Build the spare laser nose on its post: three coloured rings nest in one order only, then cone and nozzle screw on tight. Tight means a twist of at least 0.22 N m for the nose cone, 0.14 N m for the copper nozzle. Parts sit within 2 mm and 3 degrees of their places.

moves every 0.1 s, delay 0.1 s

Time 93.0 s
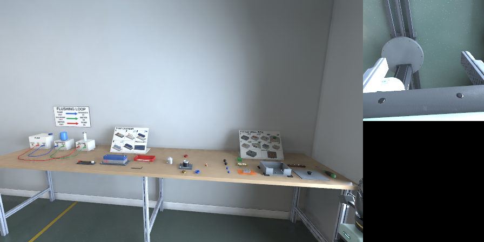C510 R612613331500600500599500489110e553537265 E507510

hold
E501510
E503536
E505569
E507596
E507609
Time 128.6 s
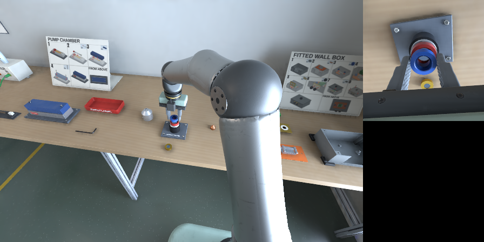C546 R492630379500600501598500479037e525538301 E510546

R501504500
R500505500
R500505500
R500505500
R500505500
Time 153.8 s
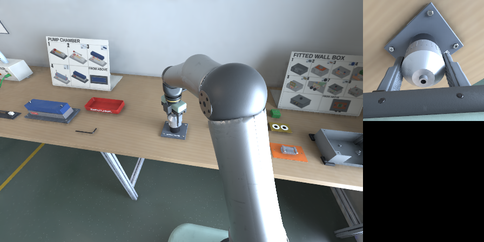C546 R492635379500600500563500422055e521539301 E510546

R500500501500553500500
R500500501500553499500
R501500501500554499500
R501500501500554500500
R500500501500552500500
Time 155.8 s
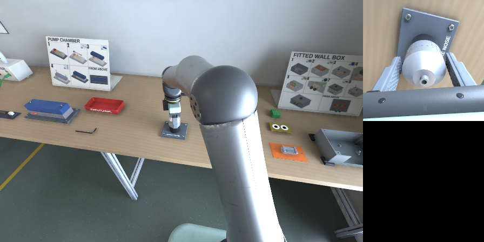C546 R492635379500600500525500403065e517540300 E510546

R500500500500450500500
R500500500500450500500
R500500500500450500500
R500500500500450500500
R500500500500450500500
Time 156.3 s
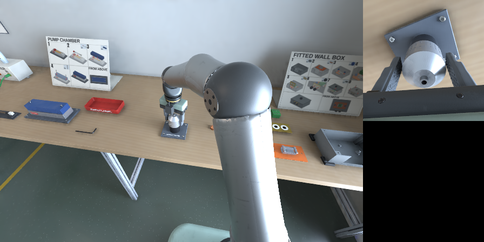C546 R492635379500600500594500466065e523539302 E510546

R500500500500450500500
R500500500500451500500
R500500500500450500500
R500500500500450500500
R500501500500450499500
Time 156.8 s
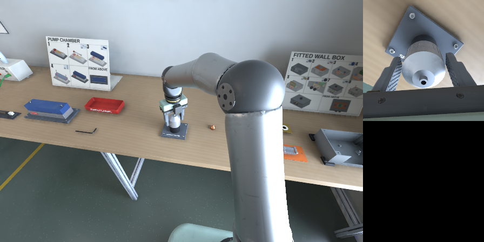C546 R492635379500600500582500558065e529540304 E510546

R500501500500450499500
R500500500500450500500
R500499500500450500500
R500500500500450500500
R500500500500450500500
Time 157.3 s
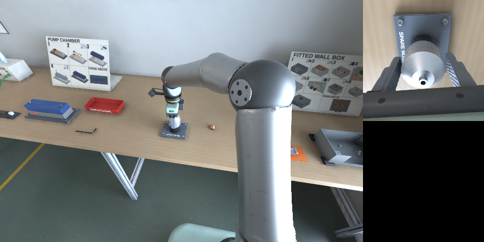C546 R492635379500600500498500600065e535541307 E510546

R500500500500450500500
R500500500500450500500
R500500500500450500500
R500500500500450500500
R500501500500450500500
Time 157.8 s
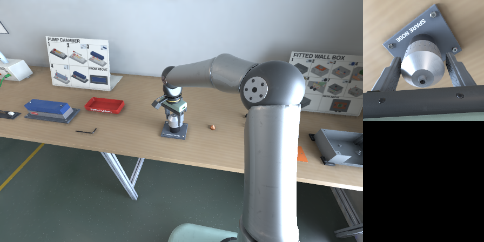C546 R492635379500600500417500555065e541543310 E510546

R500501500500452500500
R500500500500459500500
R500500500500468500500
R500500500500482500500
hold
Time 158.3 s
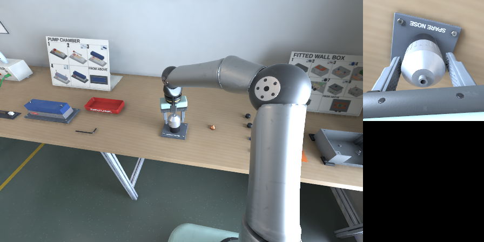C546 R492635379500600500402500482065e547546314 E510546

hold
R500500500500501500460
R500500500500500500460
R500500500500500500460
R500500500500500500490
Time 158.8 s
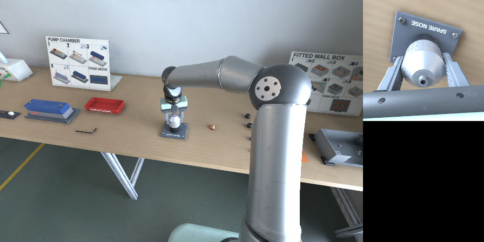C546 R492635379500600500402500481055e547546314 E510546

R500500500500500500490
R500500500500500500490
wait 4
R500500500500514500500
R500500500500529500500
R499500500500541500500
R499500500500550500500
R499500500500553500500
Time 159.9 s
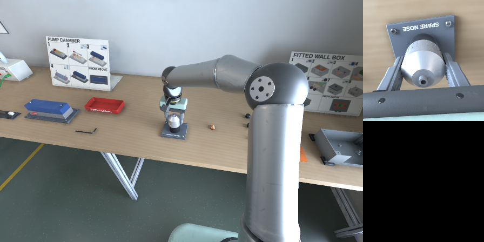C546 R492635379500600500405500530055e544544312 E510546

R499500500500553500500
R499500500500553500500
R499500500500554500500
R499500501500554500500
R499500501500554500500
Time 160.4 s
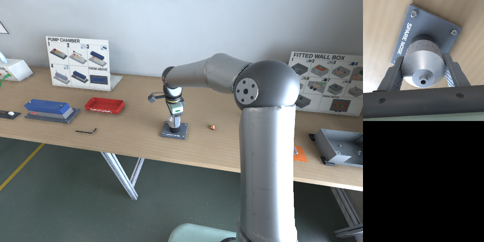C546 R492635379500600500477500597055e537542308 E510546

R499500501500553500500
R499500501500553500500
R499500501500554500500
R499500501500554500500
R499500501500554500500
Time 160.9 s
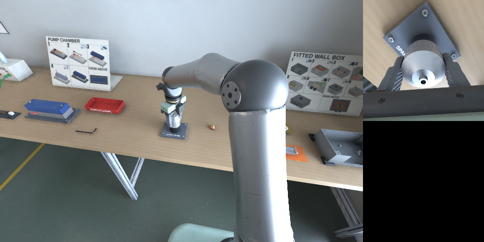C546 R492635379500600500572500569055e531540305 E510546

R499500502500554500500
R499500502500553500500
R499500502500553500500
R500500502500554500500
R500500502500554500500
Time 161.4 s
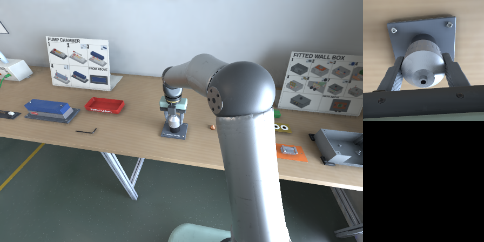C546 R492635379500600500596500474055e524540303 E510546

R500500502500554500500
R500500502500554499500
R500500502500553499500
R500500501500553500500
R500500501500554500500
